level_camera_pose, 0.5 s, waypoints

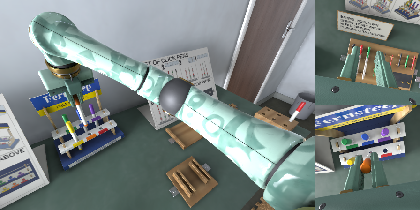R -252 260 372, -22 94 25, 76 0 65, 13. L -529 240 -90, -23 91 35, 83 0 55, 26. Base. Head -33 37. Camera 482, 0 60 80, 100 0 0
R437565343478594525576500565013 L368560228477591535583500555026 B500500500 E500500

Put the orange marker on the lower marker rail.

R437570342477594525576500566000 E501500
